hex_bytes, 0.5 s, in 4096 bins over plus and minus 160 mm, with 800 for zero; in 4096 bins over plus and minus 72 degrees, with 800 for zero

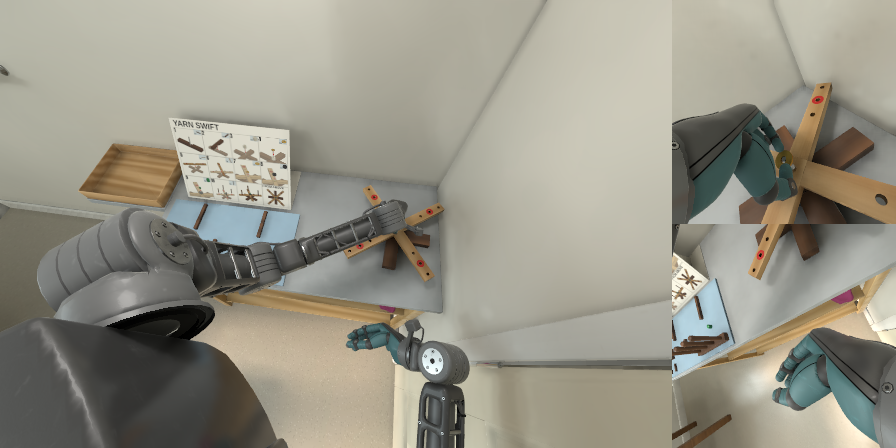R 41 706 49, -94 33 -12, 22 80 55, 10, tips 15 34 125, 21 59 125, 4 59 125, -12 60 122. L 208 784 418, 11 99 -4, -33 0 -94, 11, tips 17 -29 107, 18 -63 108, 6 -45 63, -10 -43 56. Base. Head 61 62. Camera 878, 0 88 47, 100 0 0

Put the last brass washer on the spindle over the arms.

800800800800800800E538008008008008008008008008008008008007E8800913800800800FFF800800800800800800800800800800800800800800800800800
